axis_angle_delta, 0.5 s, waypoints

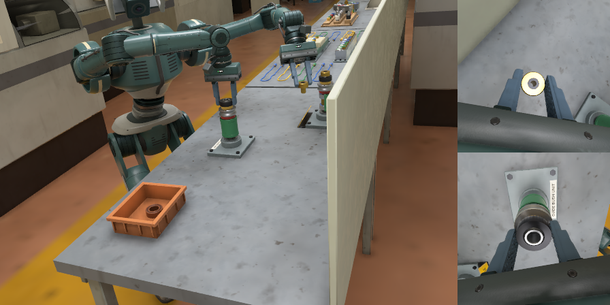R 446 88 171, -1 1 -100, -74 -67 0, 45. L 617 269 220, 53 -30 -79, -50 -87 0, 31. Base. Camera 1579 -593 617, -78 46 -43, 55 83 -11

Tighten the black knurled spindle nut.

right position: -0.1 0.1 0.1; rotation: 0.00 0.00 -1.00 35.4; gripper: 3.5
left position: 0.0 0.0 0.1; rotation: -0.69 -0.67 0.26 0.1; gripper: 0.0
base: 0.0 0.0 0.0
